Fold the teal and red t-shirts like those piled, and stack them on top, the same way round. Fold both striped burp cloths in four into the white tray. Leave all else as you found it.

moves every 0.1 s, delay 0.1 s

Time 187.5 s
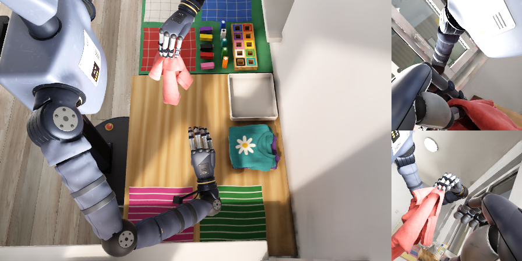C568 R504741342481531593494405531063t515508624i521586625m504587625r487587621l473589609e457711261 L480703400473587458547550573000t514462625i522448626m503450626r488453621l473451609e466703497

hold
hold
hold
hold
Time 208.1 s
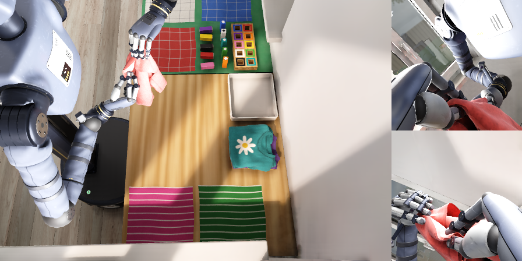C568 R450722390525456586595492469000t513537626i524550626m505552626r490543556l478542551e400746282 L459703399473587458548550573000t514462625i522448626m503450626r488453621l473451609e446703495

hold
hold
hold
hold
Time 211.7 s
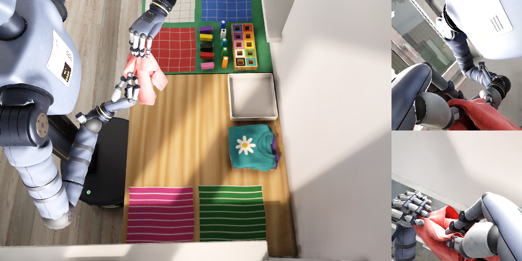C568 R451721389525458587594489468000t513537626i524550626m505552626r490543556l478542551e400745281 L459701400474586457546550573000t513462625i521447626m503449625r487451622l472449610e446702496

R514491486494503496500 L506493516497493502500t502530500i500473499m501472500r499472500l501470499
R515489487494503495500 L506495518497493502500t501531500i499478499r502483499
R517487489493503495500 L506498519497493502500i499487498m501488498r502490499l502490498
R522484491492503495500 L508502521496492502500t500505499r501494499
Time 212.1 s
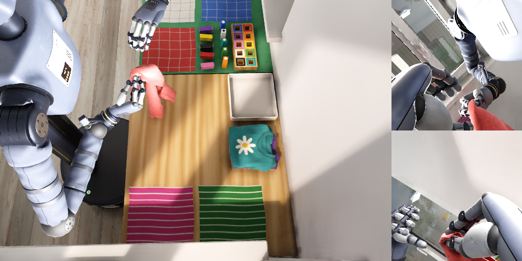C568 R457717383526464590591479465000t514537626i524550626m505552626r490543556l478542551e403741275 L462699407476584451537555575055t515490624i521419626m504420625r487421622l471416610e439701502

R526482492492504494500 L509505524495491502500t500499500i500498500m500497500l501498499
R531480493491504493500 L510509528494489502500
R535478494490504494500e522493496 L511513531493488502500e464493519
R538476495491504494500 L513516532492488502500e463491518
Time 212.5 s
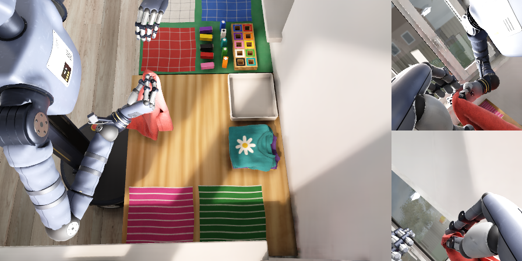C568 R470710380528474593587466464000t514537626i524550626m505552626r490543556l478542551e408738272 L466701418482578441524562575060t515491624i521416626m504416625r487415622l472414609e427701509

R539474495491504494500 L514518532492487502500
R538473495491504494500 L514521530492487502500
R534471496491505494500 L513522528492488502500
R529471497490505493500 L513522523493489501500e482509501
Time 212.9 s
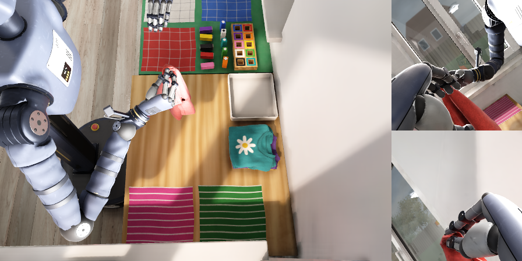C568 R486699378531484594581453465000t514537626i524550626m505551626r490543556l478542551e419734271 L472709431492570429508572569060t515490624i521416626m504416625r487415622l472414609e412697515

R523471498490504494500 L512522518494490500500e485518497
R518471499492503495500 L512523512494491500500e488522495
R513470500493503496500 L511523509494491500500e491523493
R511470500493503496500 L511524508495492500500e492526491
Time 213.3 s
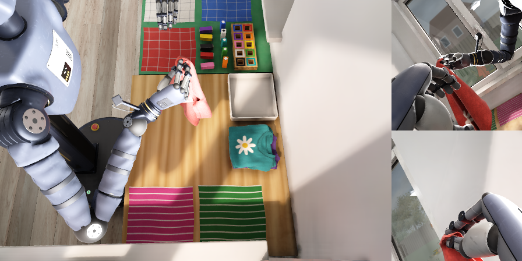C568 R496686378535493594575442468000t514537626i524550626m505551626r490543556l478542551e432727270 L478718438503562422498578562060t515490624i521416626m504416625r487415622l472414609e405703514

R510469501493502496500 L511525508495492500500e493528488
R510467501493502497500 L511526507495493499500e493532484
R509466502493502497500 L510528506495493499500e494535480
R508465502493503496500 L510530505496493499500e495537477
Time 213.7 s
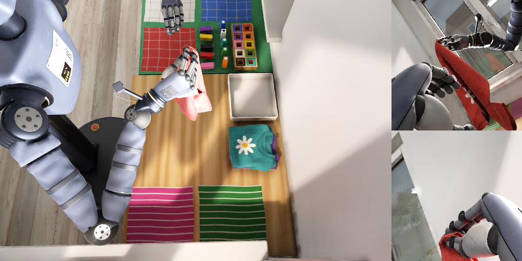C568 R500673379538501593571435472000t514537626i524550626m505551626r490543556l478542551e443715268 L483729442513556418492583555060t515490624i521416626m504416625r487415622l472414609e402715509

R507465503493503496500 L510531504496493499500e496537474
R505464504493502496500 L510531504496494499500e499536471
R504464505493502497500e517452497 L510532503496495499500e502528473
R502469505494502497500e513439494 L508527502497496500500e504518481
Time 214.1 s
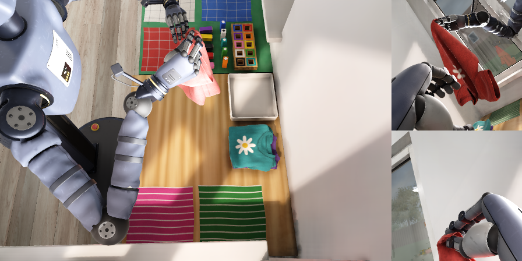C568 R503658380541508591566428477000t514537626i524550626m505551626r490543556l478542551e453700268 L488743444521550416488587548060t515490624i521416626m504416625r487415622l472414609e400731498

R500474504495501498500e506432493 L506522501498497500500e504510488
R500477503496501498500e499431494 L505520501499497499500
R500481501497501498500e495441498 L504515500
R500490500498501499500e496469500 L502508500500499500500
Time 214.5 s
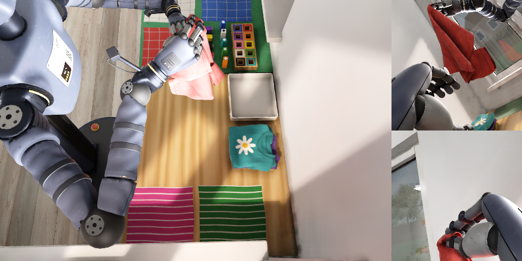C568 R504647382543513589563425481000t515538626i524550626m505551626r490543556l478542551e456673266 L490752444526547416487588545060t515490624i521416626m504416625r487415622l472414609e402737491

Re498490499
hold
hold
hold
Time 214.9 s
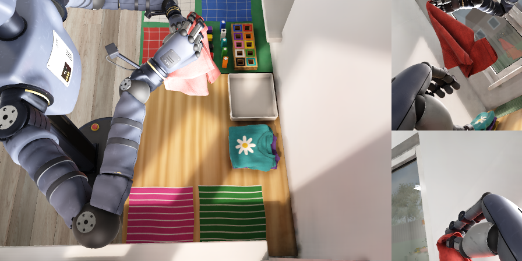C568 R504646382543514589563424481000t515538626i524550626m505551626r490543556l478542551e455665266 L491753444526547416486588545060t515490624i521416626m504416625r487415622l472414609e402738490

hold
hold
hold
hold
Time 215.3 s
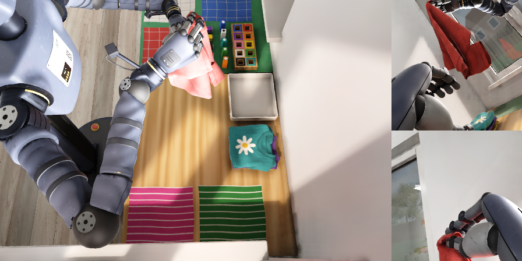C568 R504646382543514589563424481000t515538626i524550626m505551626r490543556l478542551e455665266 L491753444526547416486588545060t515490624i521416626m504416625r487415622l472414609e402738490

hold
hold
hold
hold
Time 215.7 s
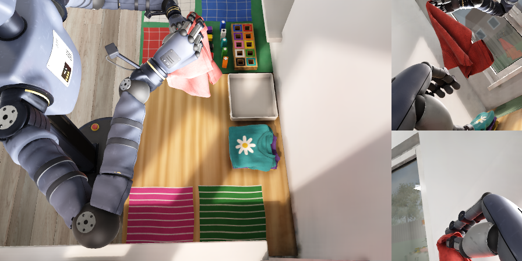C568 R504646382543514589563424481000t515538626i524550626m505551626r490543556l478542551e455665266 L491753444526547416486588545060t515490624i521416626m504416625r487415622l472414609e402738490

hold
hold
hold
hold
